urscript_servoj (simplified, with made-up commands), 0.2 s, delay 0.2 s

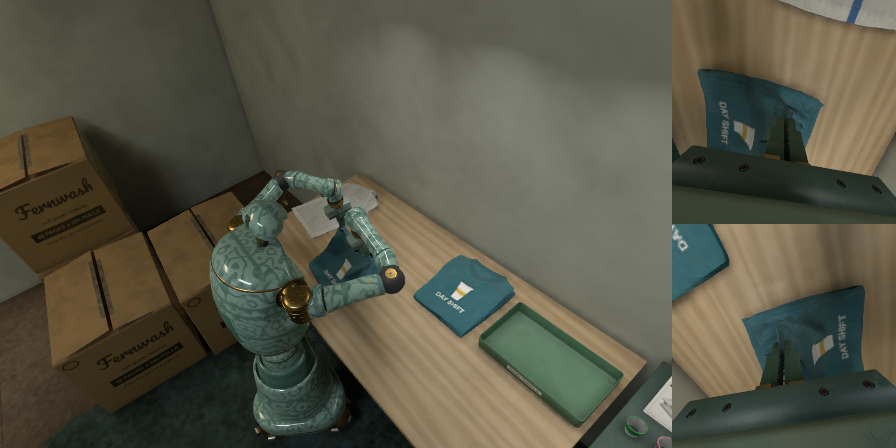R joints 103 29 -79 111 135 -125 42, 455 -94 208, 8 -1 -100, -99 12 -8, 4. L joints 106 33 -83 106 133 -119 16, 485 122 208, 7 -1 -100, 99 -13 7, 4. Torso joints 266. Base. Camera -138 -1075 1428, 33 67 -67, 82 -55 -14
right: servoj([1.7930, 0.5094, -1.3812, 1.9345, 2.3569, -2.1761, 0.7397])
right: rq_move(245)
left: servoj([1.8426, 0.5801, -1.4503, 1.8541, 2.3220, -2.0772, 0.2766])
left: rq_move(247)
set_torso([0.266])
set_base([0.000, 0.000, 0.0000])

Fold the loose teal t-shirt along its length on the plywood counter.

right: servoj([1.6713, 0.4847, -1.3619, 1.7677, 2.2646, -2.1684, 0.5810])
right: rq_move(250)
left: servoj([1.7452, 0.5012, -1.4564, 1.6633, 2.2474, -2.0673, 0.1612])
